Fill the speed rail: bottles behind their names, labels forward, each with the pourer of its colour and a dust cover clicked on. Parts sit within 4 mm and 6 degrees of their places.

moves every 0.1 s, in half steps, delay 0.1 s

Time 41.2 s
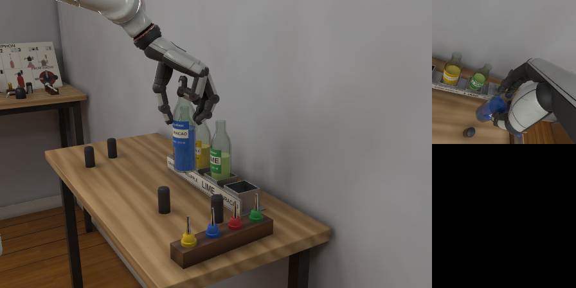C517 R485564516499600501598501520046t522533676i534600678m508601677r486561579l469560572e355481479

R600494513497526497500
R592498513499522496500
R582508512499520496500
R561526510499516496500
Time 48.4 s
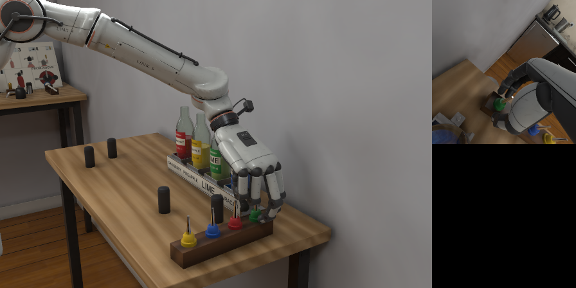C517 R523610485500600500566500425043t522533676i534597678m508598677r486557594l470556584e404505487

Rt500503500i500496500m500496500
Rt500503500i500496500m500496500
Rt499504500i500496500m500496500
Ri500496500m500496500
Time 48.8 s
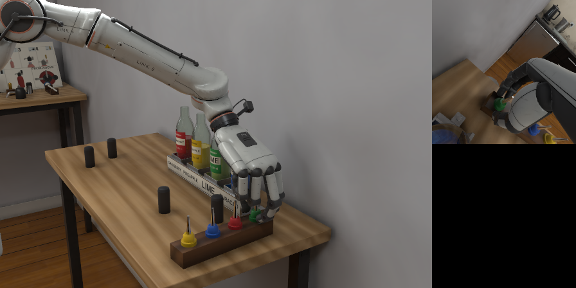C517 R523610485500600500566500425035t522536676i534592678m508593677r486557594l470556584e404505487

Rt500504500i500496500m501496500
Rt500504500i500496500m501496500
Rt500504500i500496500m500496500
Rt500504500i500496500m500496500
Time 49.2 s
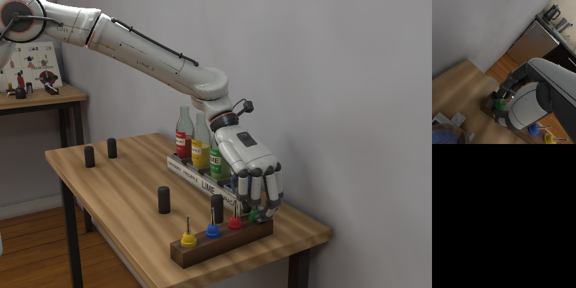C517 R523610485500600500566500425025t521541676i534587678m509588678r486557594l470556584e404505487

Rt500504500i500496500m500496500
Rt500504500i500495500m500501500
Rt500501500i500498500
Rt500504499m500497499r500500499
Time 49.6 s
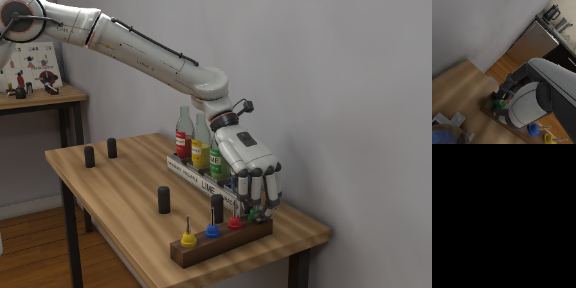C517 R523610484500600500566500425019t521544677i534583678m509586678r486557594l470556584e404505487

R497496500t501506499i499498499r500500496l500500497
R497480500i499497499m500495499l501500496
R497460500500498500500t501506499r500500496
R496436504500494500500t500507498i499496499m499494498r500500496l501501496
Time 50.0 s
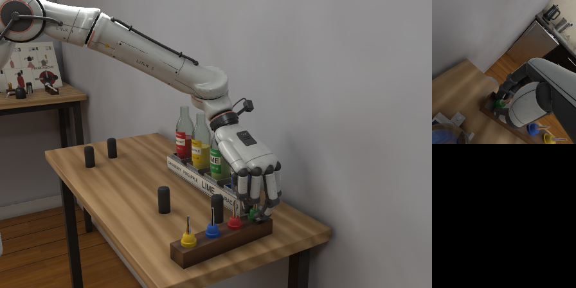C517 R523608485500600500566500425017t522545677i533583678m509585678r486557591l470556581e403504487

R487426513500492500500t500509498i499496499r500500496
R473422535499486499500i499495499m500494498r500501496l500501497
R456426555496480499500t501510497m500493497r500501496l500501497
R446432567494478500500t501511497i500494498m500492497r500501496l500501497
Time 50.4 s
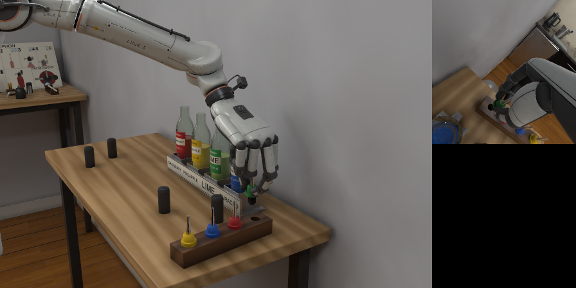C517 R519592490501600499573498432016t521546677i533582678m509584678r486557586l470557577e393496487

R444438572496476501500t501513497r500501496l500501497
R443438573497474500500i499494498m499491497l500501497
R444440572497474500500t501515496i498494498m499491496r499502498l500501498
R447438575497474500500t501516496i498493498m499490496r499502498
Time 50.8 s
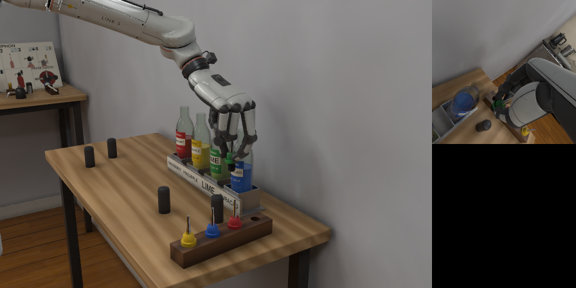C517 R507578505503600495584495446015t522546677i534581678m509584679r486558582l469558573e379489488

R454438579497474500500l500501499
R464438580497476500500r500502498
R475440583497480500500
R497446579500486500500
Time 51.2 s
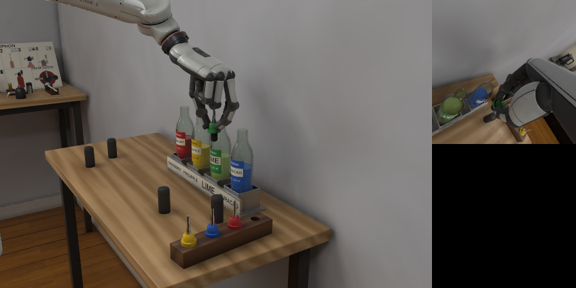C517 R498565522505600492593492463015t522547677i533581678m508584679r486560580l469560572e371486490

R514454574500490500500
R522470560
R522480551
R515500533
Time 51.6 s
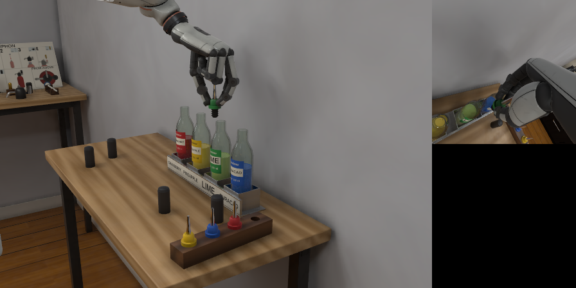C517 R501556538506599492595492469014t521547677i533581678m508584679r486561579l469560572e377489496

R507516516
R501516504
Rt500510497i499495498m500491496
hold
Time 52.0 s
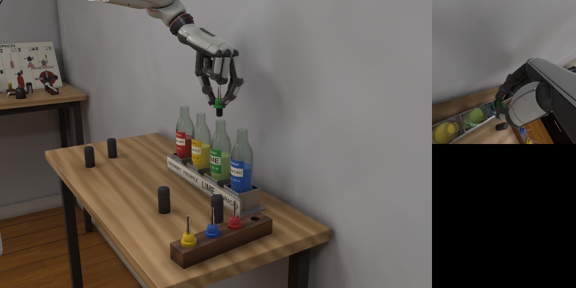C517 R503559542506600492595492469015t521547677i533581678m508584679r486561579l469560572e379491497

hold
hold
hold
R501504499
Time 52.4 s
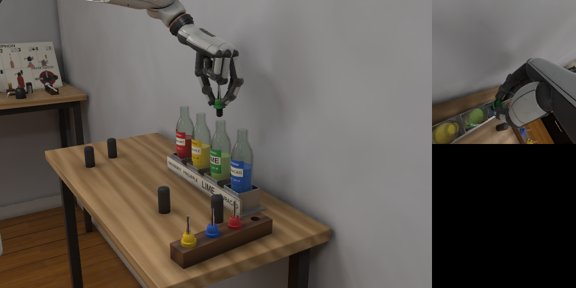C517 R503558542506600492595492469015t521546677i533581678m509584679r486561579l469560572e378491497

R504508501499500501500
R501512501
R500514500
R499514499
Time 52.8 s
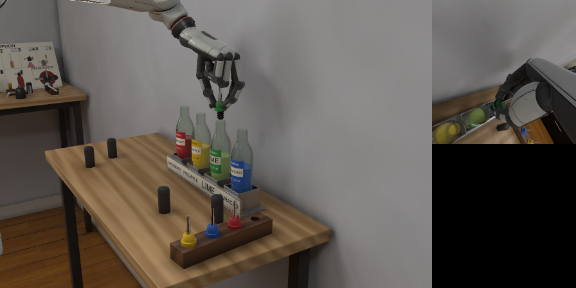C517 R504561542505600491595492469015t521546677i533581678m509584679r486561579l469560572e380491498

R497516497
R497516497i500496499
R499516499
R499516499
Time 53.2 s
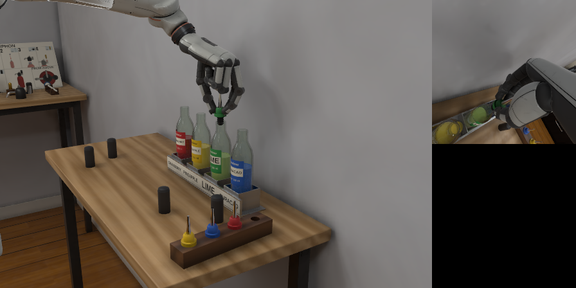C517 R504565542505599491595492469015t521546677i534581678m509584679r486561579l469560572e380491498

R499516499
R499514499
R499514499
R497520500t501513497m500490496
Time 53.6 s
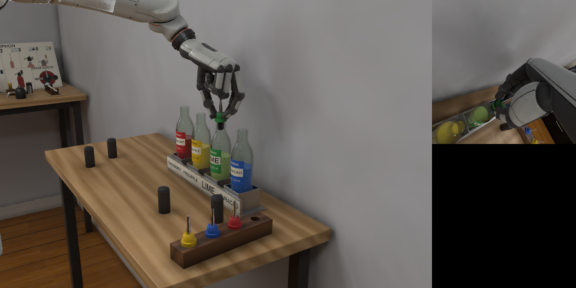C517 R504568542506599491595492469015t521546677i534581678m509584679r486561579l469560572e380492498

R497526500t501514496i498495498m500490495
Rt502515496m500489495
Ri498493498m499490496
Rt502515496
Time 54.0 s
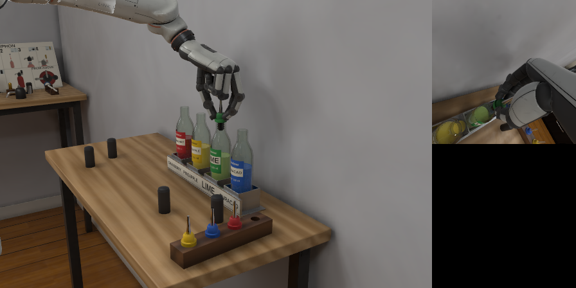C517 R504568542506599492595492469014t520547676i534581678m509585679r486561579l469560572e380492498

hold
hold
R499514499
R499506499
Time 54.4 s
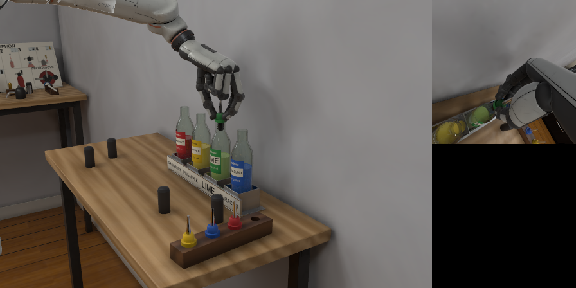C517 R504568542506599492595492469014t520547676i533581678m508584679r486561579l469560572e380492498

R500500497500500500500
R499496496
R497496497
hold
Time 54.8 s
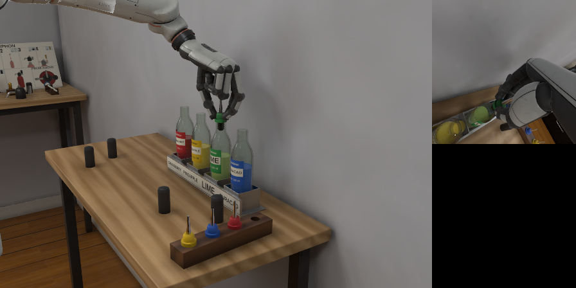C517 R504568542506599492595492469014t520547676i533581678m508584679r486561579l469560572e380492498

hold
hold
hold
R499496496
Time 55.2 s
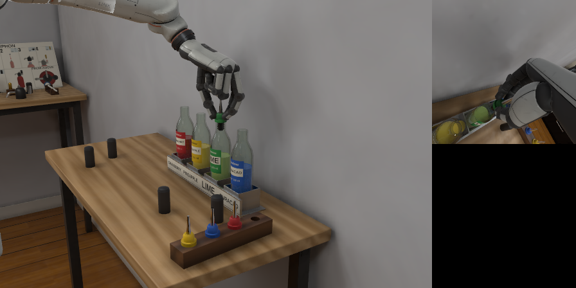C517 R504568542506599492595492469014t520547676i533581678m508584679r486561579l469560572e380492498

hold
hold
R499496499
hold
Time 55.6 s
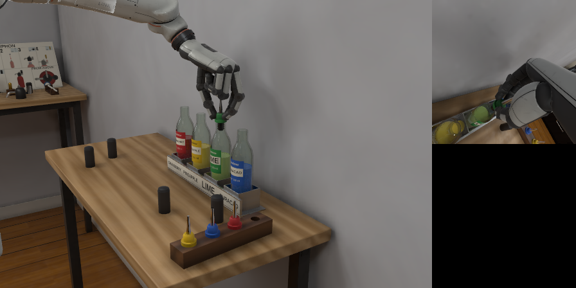C517 R504568541506599492595492469014t520547676i533581678m508584679r486561579l469560572e380491498

Rt501511497i499495498m500493497
Rt500504499i500498499m500498499
R499498499t500499500i500501500m500501500
Ri500501500m500501500
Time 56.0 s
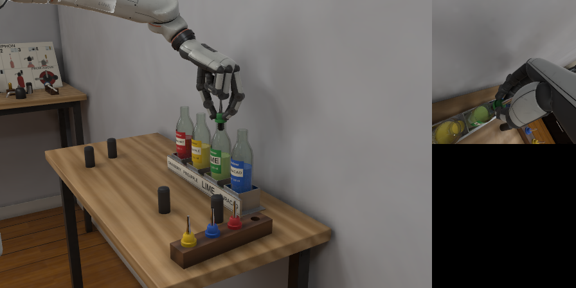C517 R504568541506599492595492469015t520546676i534581678m508584679r486561579l469560572e380491498

Rt500498500i499502500m500502500
Rt500498500i500502500m500503500
Rt500494500i500507500m500507500r500499502l500499502
Rt501488500i500513500m500511499
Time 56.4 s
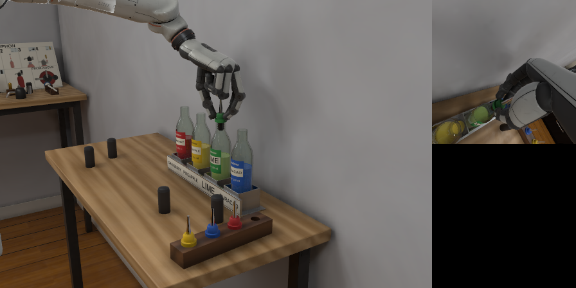C517 R504568542506599492595492469020t520544677i533584678m508587679r486561579l469560572e380491498

Rt501485500i500517500m500514499r500497509l501497507
R499500499t501490500r500498506l502496506
Rt501497500l501498507
R499500499r500500503l501499505
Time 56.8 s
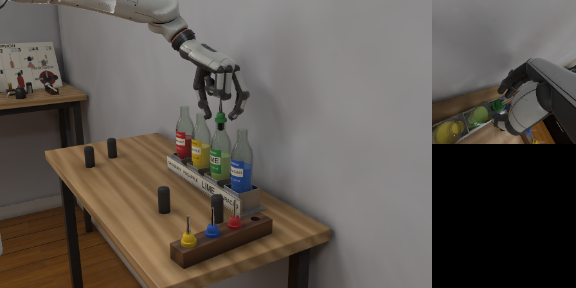C517 R504568541506599492595492469050t521530677i534601678m509602678r486558587l470556579e380491498

Rl500501504
Rr500500503l500500503
Rr500500503
R499488499r500500503
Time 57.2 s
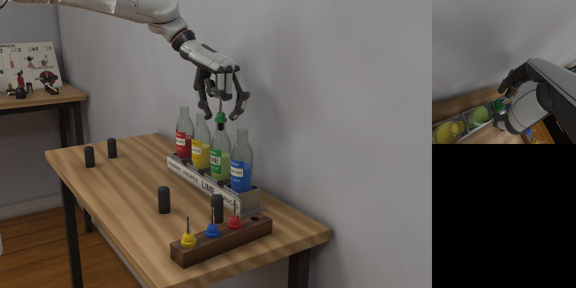C517 R504568542506599492595492469050t521531677i534602678m509602678r486558591l469556584e380492498

R499468499r500500503l501500501
R497444497r500499502
R497426494501502499500
R497442472501506501500
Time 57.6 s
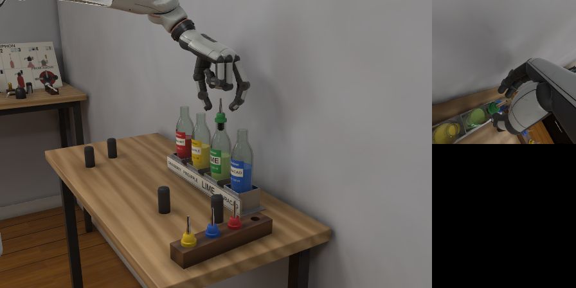C517 R504558541506599492594491468050t522531677i534602678m509602678r486557594l470556585e379491497

R495480438501510501500
R494516411503514503500
R492536407503516503500
R492544407501518501500
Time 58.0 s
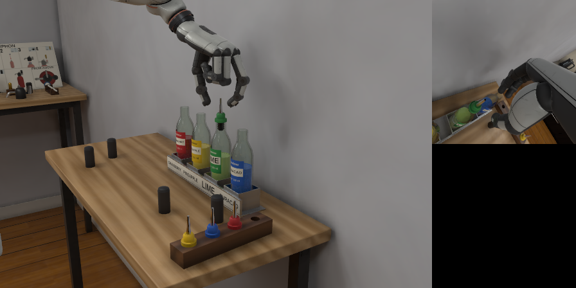C517 R503559525504600493591494459050t522531677i534602678m509602678r486557594l470556585e376488492

R494546408503518500500
R492544407503518500500
R491546405501520501500
R491546408501520501500
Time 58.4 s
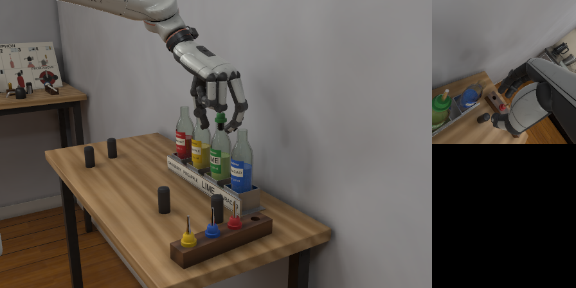C517 R502569505502600496584496446050t522531677i534602678m509602678r486557594l470556585e374486486

R492544409501520501500
R492544409501520501500
R494544411503518500500
R491544411503518500500
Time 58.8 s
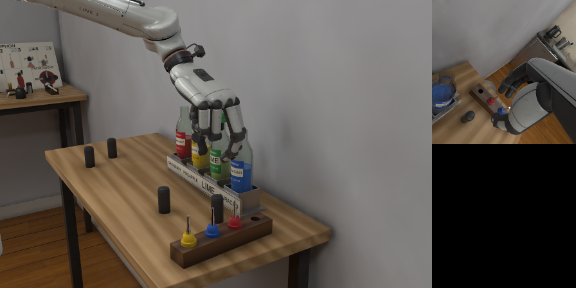C517 R501580485501600498576498435050t522531677i534602678m509602678r486557594l470556585e375486482

R491540416501516501500
R493536431500512500500
R493536442500510500500
R495536458500508500500
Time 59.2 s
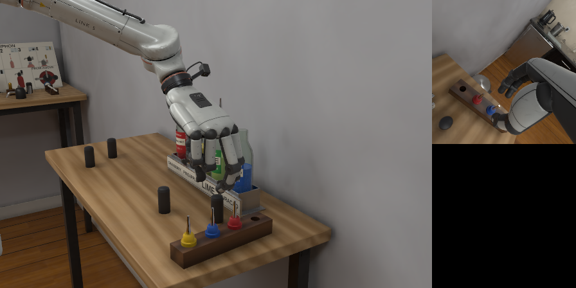C517 R499588469500600500569500428050t522531677i534602678m509602678r486557594l470556585e377487479

R497536477500506500500
R497528491499504499500
hold
R497500500
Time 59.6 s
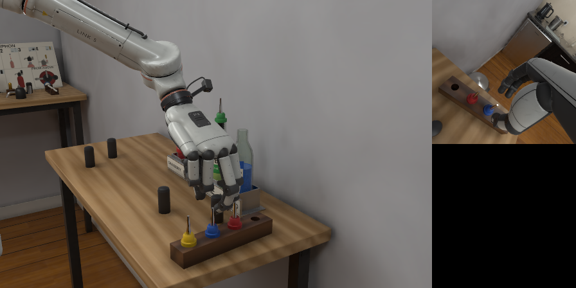C517 R499595466500600500567500425050t522531677i534602678m509602678r486557594l470556585e379488479

hold
hold
R499518501t500505500i500494500m500494500
R497542503
R497554503t500505500i500494500m500494500
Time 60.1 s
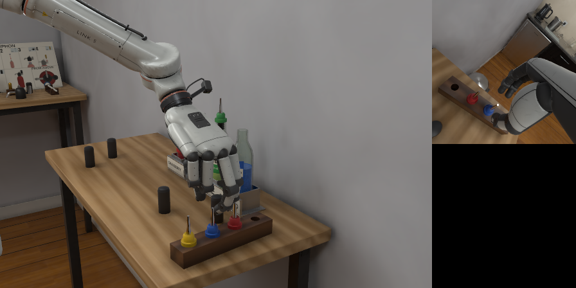C517 R499598466500600500567500425045t522533677i534599678m508599678r486557594l470556585e381489479

R499552501500500500500t500504500i500494500m500494500
R497544500t500504500i500494500m500494500
R497532500t500504500i500494500m500494500
R497516500t499504500i500494500m500494500
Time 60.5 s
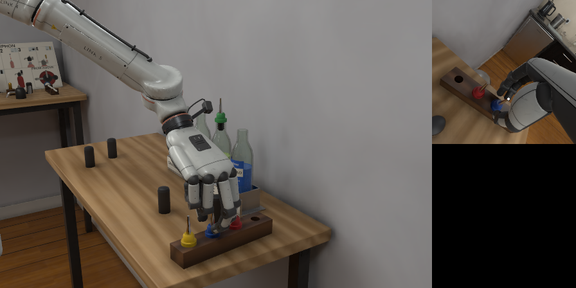C517 R499609466500600500567500425032t522538677i534591678m508592678r486557594l470556585e385491479

R497508500t499504500i500494500m500494500
Rt500505500i500494500m500494500
Rt500505500i500499500m500494500
R497500500t500505500m500499499
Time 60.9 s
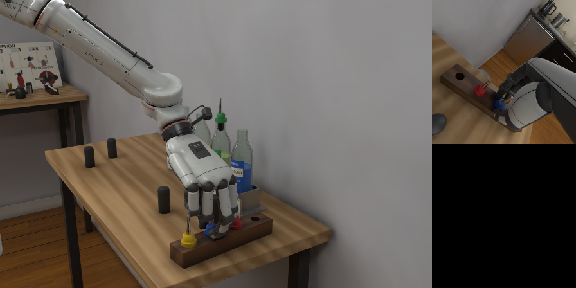C517 R499610466500600500567500425020t521544677i534585679m508585679r486557594l470556585e386491479

Rt500501500i500497499m500498499
Rt500506498i499494498m500496497r500500499l500500498
Rm500495498r500501496l500500497
Rt500506498i499494499m500495498r500500496l500500496
Rm500495499r500500496l501501497
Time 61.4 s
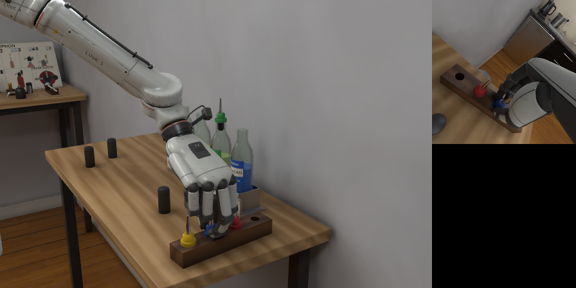C517 R499610466500600500567500425018t521545676i534584678m509584678r486557591l470556583e386491479

Ri499495499r499501497l500501497
Ri499496499
R499498501t501507499
R499482501t501508498m500495498r500501498l501500499
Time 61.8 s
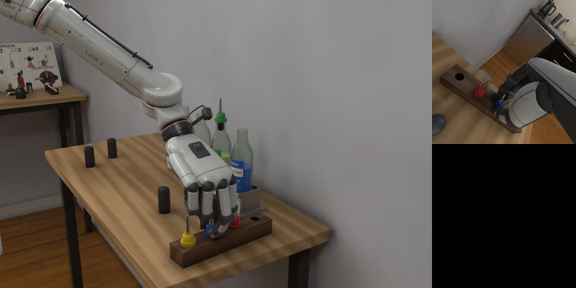C517 R499610466500600500567500425017t521545676i534583678m509583678r486558588l469557579e386491479

R499460501t501510498i499495499l501500498
R499436501500492500500t501510497i499494498m500494497r500501497l501501498
R501420507500482500500
R505410523497472500500t501512497i499493497m500493497r500501497l500501498
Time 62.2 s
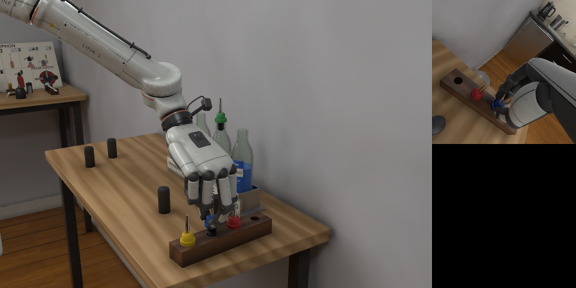C517 R499601467500600500570500428015t522546676i534582679m509583678r486559585l470557577e379488479

R510408541497464500500
R517414560497458500500t501514497i499492498r500501497l500501497
R524422572499454499500
R525430579497450497500t501515496m499492497r500501497l500501498
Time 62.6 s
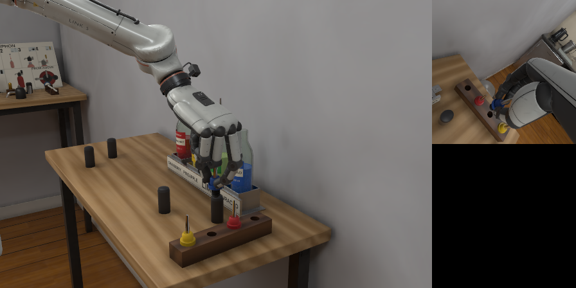C517 R502581477501600497587498451013t521547676i535582678m509581678r486560582l469559575e372485479

R523436581497450497500i498491497
R525434582500448497500
R526434581500448497500
R525434579500452497500
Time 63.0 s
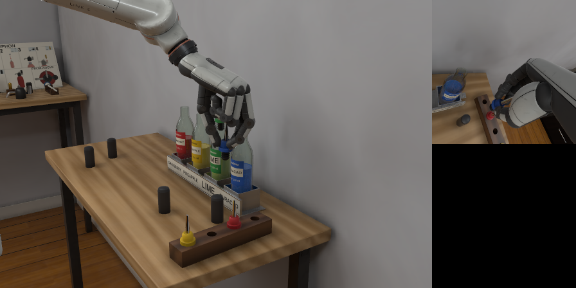C517 R508567495504600495599496489013t521547677i535582679m508581678r486560580l469559573e372485480

R525438579501454496500t502515496m500494498r499501499l501500499
R524442575501458496500
R522454568503464497500
R517484557503472497500
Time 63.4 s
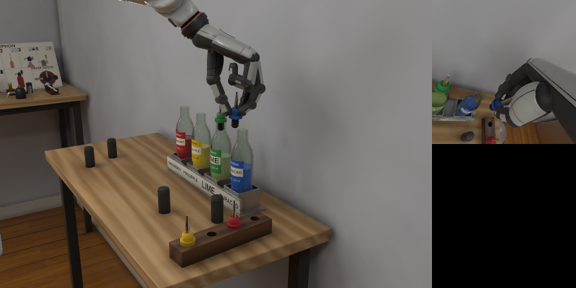C517 R513555510507600495598494519013t521547677i535582679m508580678r486561580l469559573e376487482

R511514543501480499500
R505530525503486500500
R501532507504490499500
R499522499
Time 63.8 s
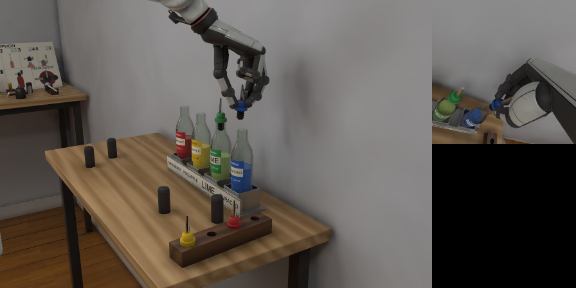C517 R516557521509600496593493536012t521547677i535582679m508580678r485561580l469559572e381489483

Ri497490497m500495498
hold
hold
R497502497497500497500
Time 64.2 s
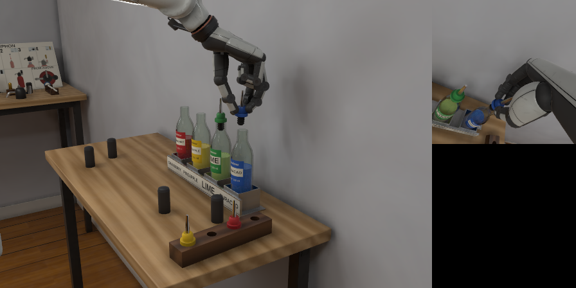C517 R516558521510599497592492537013t521547677i534582679m508580678r485561580l469559572e380489483

R499504496493500493500t503515495i498490496
R497504497493500490500
R497504497493500490500
R496508496t502513496i498491497m500496498
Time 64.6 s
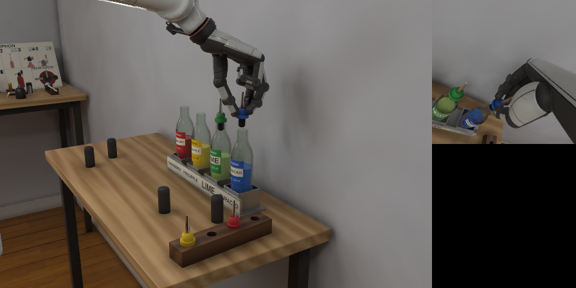C517 R517560520515599493592489538012t522547676i535582678m508580678r485561580l469559572e378488483

R497512497t501511497i498492497m500498499
R499514499
R499516499
R497516500t502511497m500497499
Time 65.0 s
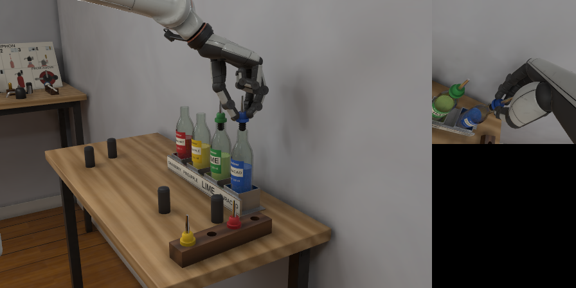C517 R517563520516598492592488538013t522547676i535582678m508581678r485561580l469559572e378488484

R496516499
R496514499
R499514499
R499514499
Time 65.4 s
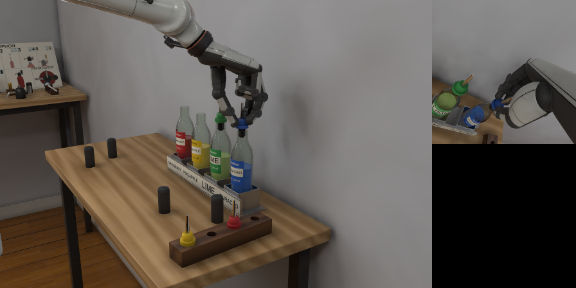C517 R517566519516598492592488538013t522547676i535582678m508580678r485561580l469559572e379488484

R497516500
R496522499t502512497
R496528499t502514496i497491497m500496499
Rt501515496i498491497m500493497
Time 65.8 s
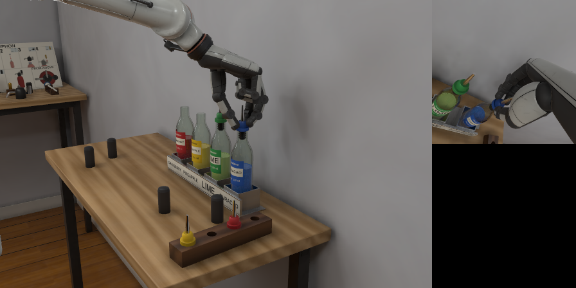C517 R517568519518598492592487538013t522547676i535582678m508580677r485561580l469559572e379488484

hold
R499528499
hold
hold
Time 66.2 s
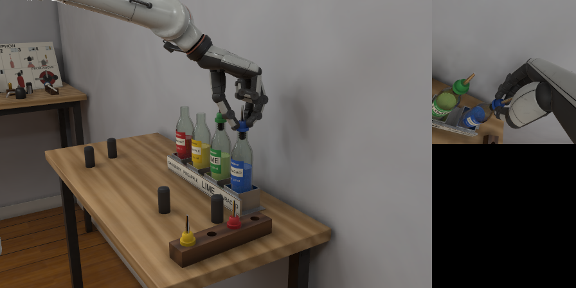C517 R517568519518598492592486538012t521547676i535581678m508580677r485561580l469559572e379488484

R497532500
R497538500
hold
hold
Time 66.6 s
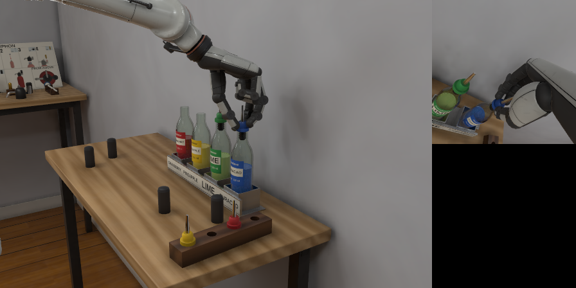C517 R517568519518598492592486538012t521547676i535581678m509580677r485561580l469559572e379488484

R497524500500500503500
R497512500499500501500
R499502499500500500500
R499496499
hold
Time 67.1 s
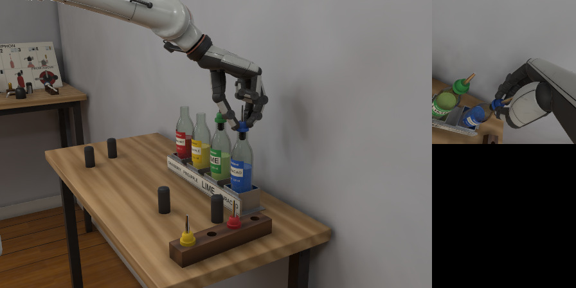C517 R517568519517598492592487537013t521547676i535582678m509580677r485561580l469559572e378488484

R497496500
hold
hold
R499496499
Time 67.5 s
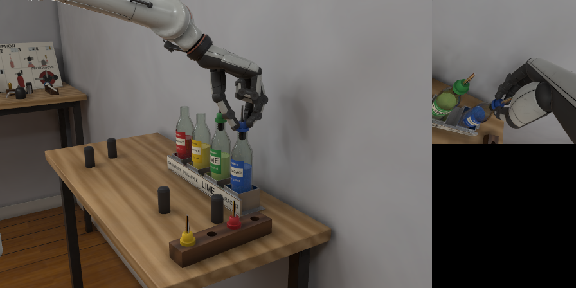C517 R517568520517598492592487537013t521547676i535582678m509580677r485561580l469559572e378488484

hold
R499494499
hold
hold
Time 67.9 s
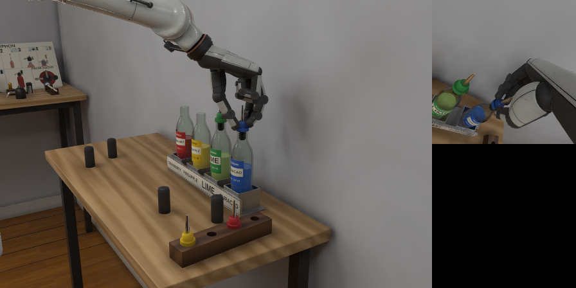C517 R517568519517598492592487537013t521547676i535582678m509580677r485561580l469559572e378488484

hold
hold
hold
Rt501508498i499496499m500497499
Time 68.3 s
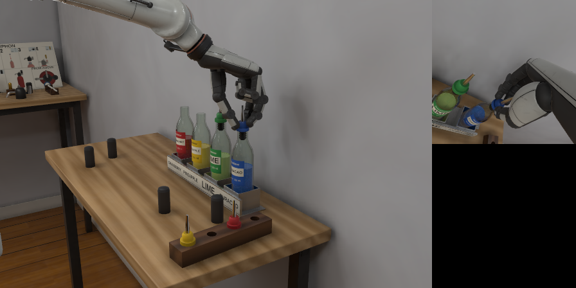C517 R517567519517598492592487537013t521547676i535582678m509580677r485561580l469559572e378488484

Rt500501500i500499500m500499500l500500501
R497496500t500499500i500501500m500501500l500500501
Rt500498500i500501500m500502500l501500500
Rt500498499i500502499m500502499l501500500
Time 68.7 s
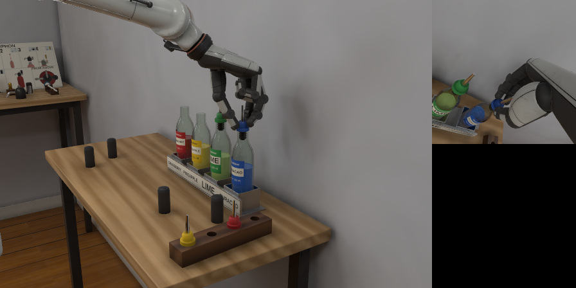C517 R517567520518598492592486537016t521545677i535583679m509581678r485561580l468559573e378488484

Rt500497500i500503500m500503500
Rt500493500i500511499m500511500r500497504l501498503
Rt500488500i499515500m500517500r501496505l500499505
R496502499t500487500i499515500m500520500r500498509l501497507
